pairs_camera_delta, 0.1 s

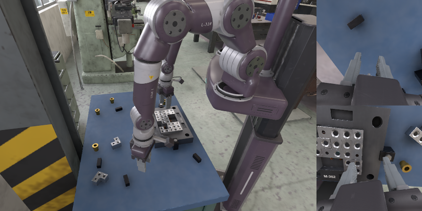R 37 -10 1004, -2 82 57, -47 -51 72, 56. L -51 217 666, -2 82 58, 35 -54 77, 34. Base. Camera 649, 2 -82 -58

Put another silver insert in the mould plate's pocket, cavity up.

R: position x=-48 y=-27 z=+43 rotation rx=+0.6 ry=-19.7 rz=-13.8 | L: position x=-1 y=+0 z=+0 | base forward=+0 left=+0 turn_left=+0.0
